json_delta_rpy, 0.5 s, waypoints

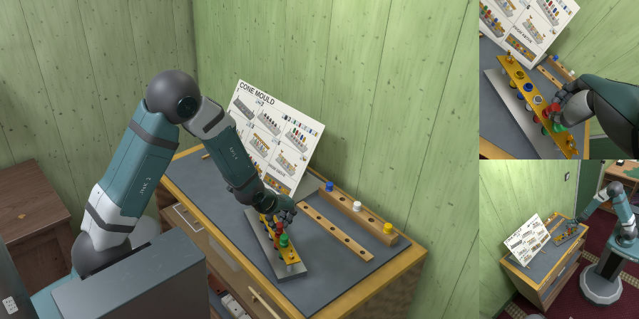R 80 -485 987, 2 -2 -100, -2 -100 2, 16, tips 15 33 124, 25 64 125, 7 64 124. Base. Camera -603 150 1918, 64 -47 -60, -60 -80 -1

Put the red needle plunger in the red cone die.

{"arm": {"position": {"x": 0.0, "y": -0.2, "z": -8.9}, "grip": 0.01, "thumb": {"thumb_x": 2.5, "thumb_y": 16.9, "thumb_z": -5.9}, "index": {"index_x": -1.8, "index_y": -8.1, "index_z": -2.5}, "middle": {"middle_x": -0.3, "middle_y": -7.4, "middle_z": -2.8}}, "base": {"forward": -0.1, "left": 0.0, "turn_left": 0.0}}
